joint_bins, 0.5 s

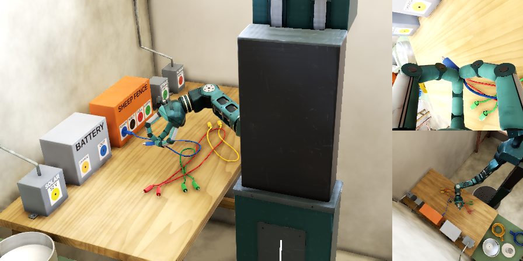R joints -57 26 74 77 -73 115, 188 524 106, -49 45 -75, 35 -69 -64, 2, tips 0 -6 133, 10 6 138, -9 5 138. Torso joints 674. Base. Camera -1122 -243 983, 79 37 -49, 39 -92 -6

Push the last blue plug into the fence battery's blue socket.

128 128 131 127 127 131 0 128 128 128 128 128 128 128 128 128 92 128 128 128
